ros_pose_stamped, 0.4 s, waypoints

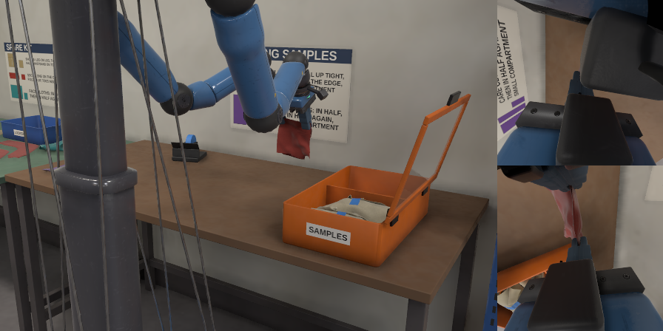R 674 -100 247, 40 0 -91, 91 -1 40, 4. L 678 -1 253, 41 -14 -90, -91 -1 -42, 4. Base. Camera -799 -835 560, 81 53 -27, 55 -84 0
right_pose: {position: {x: 0.6740, y: -0.1000, z: 0.2470}, orientation: {x: 0.696, y: 0.688, z: 0.145, w: 0.146}}
right_gripper: {position: 0.0036}
left_pose: {position: {x: 0.6781, y: -0.0007, z: 0.2530}, orientation: {x: -0.680, y: 0.698, z: -0.201, w: 0.102}}
left_gripper: {position: 0.0035}
base: {forward: 0.0000, left: 0.0000, turn_left: 0.000}

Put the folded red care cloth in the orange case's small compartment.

right_pose: {position: {x: 0.6747, y: -0.1023, z: 0.2464}, orientation: {x: 0.697, y: 0.688, z: 0.143, w: 0.142}}
right_gripper: {position: 0.0003}
left_pose: {position: {x: 0.6786, y: -0.0024, z: 0.2528}, orientation: {x: -0.681, y: 0.699, z: -0.196, w: 0.100}}
left_gripper: {position: 0.0016}
base: {forward: -0.0012, left: -0.1081, turn_left: 0.000}
